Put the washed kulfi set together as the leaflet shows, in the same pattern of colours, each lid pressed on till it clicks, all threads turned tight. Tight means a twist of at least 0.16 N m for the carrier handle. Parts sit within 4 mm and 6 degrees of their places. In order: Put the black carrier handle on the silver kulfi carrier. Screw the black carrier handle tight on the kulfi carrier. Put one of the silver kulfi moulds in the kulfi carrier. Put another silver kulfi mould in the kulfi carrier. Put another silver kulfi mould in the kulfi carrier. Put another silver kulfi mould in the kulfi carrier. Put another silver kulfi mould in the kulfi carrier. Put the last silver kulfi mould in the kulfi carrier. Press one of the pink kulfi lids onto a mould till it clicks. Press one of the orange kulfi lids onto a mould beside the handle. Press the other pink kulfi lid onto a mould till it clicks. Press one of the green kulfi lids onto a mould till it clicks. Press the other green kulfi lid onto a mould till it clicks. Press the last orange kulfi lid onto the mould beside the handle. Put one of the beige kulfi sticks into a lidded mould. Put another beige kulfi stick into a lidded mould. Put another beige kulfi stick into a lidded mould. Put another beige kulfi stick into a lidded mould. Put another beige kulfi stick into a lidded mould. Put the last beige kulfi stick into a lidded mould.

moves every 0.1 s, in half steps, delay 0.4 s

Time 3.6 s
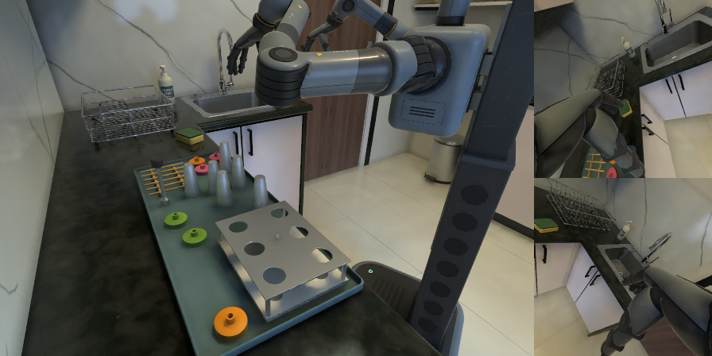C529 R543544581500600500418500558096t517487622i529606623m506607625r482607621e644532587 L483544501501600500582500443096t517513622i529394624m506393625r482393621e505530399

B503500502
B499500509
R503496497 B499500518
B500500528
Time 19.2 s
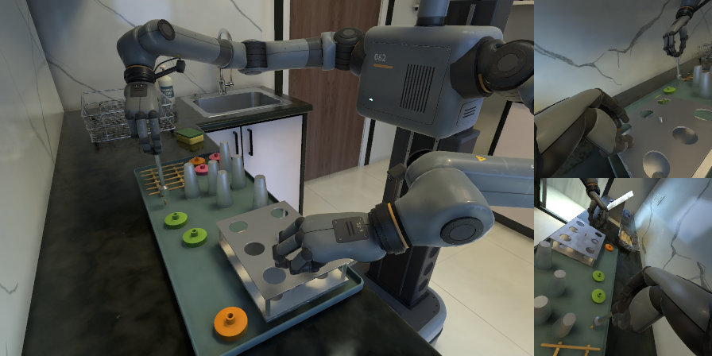C529 R435566409500600500520500402020t517527623i525563625m506564625r487541558e486532497 L511587339462586534592532522022t517473623i525434625m506433624r487460567e640555344

R600480429500458500500e515488435
R600482429500460500500e519488430
R600482427499460498500e525488422
R602486427499460498500e536484417
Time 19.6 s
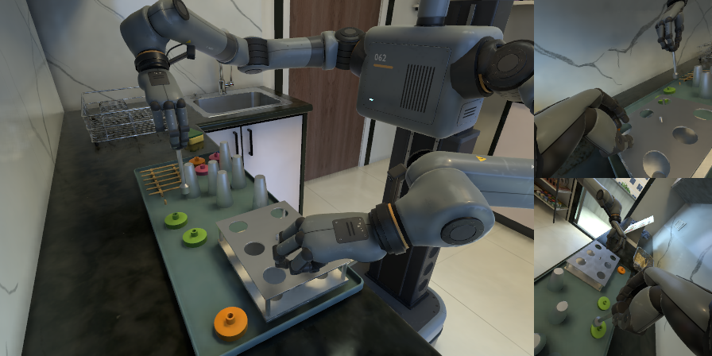C529 R454558395500600501546501411020t517527623i525563625m506564625r487542557e487530487 L511587339462586534592532522022t517473623i525434625m506433624r487460567e640555344

R602490427500460500500e544482414 Le501494498
R600496429500460500500e556484411
R593500434498462501500e562480411
R569516451498472501500e550488436
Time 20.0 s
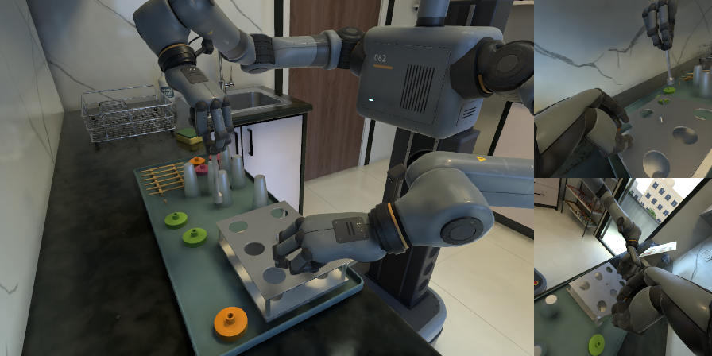C529 R476554379500600500571500430020t517527623i525563625m506564625r486543556e491527471 L511587339462586534592532522022t517473623i525434625m506433624r487460567e640555344

R542526471500482500500
R516520489500492500500
hold
hold
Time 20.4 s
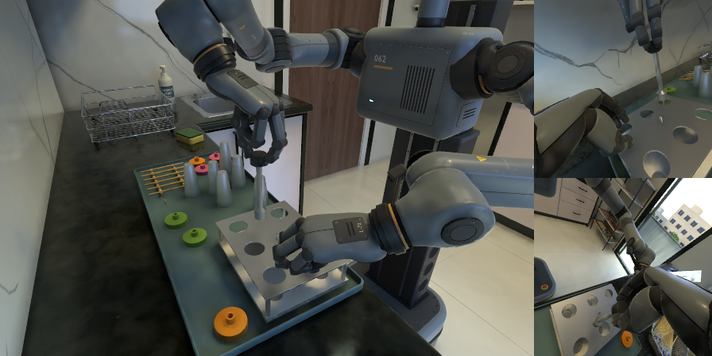C529 R497553363500600500589500454020t517527623i525563625m506564625r486543556e503523452 L511587339462586534592532522022t517473623i525434625m506433624r487460567e640555343

hold
R501500502
R501504504
R500506506
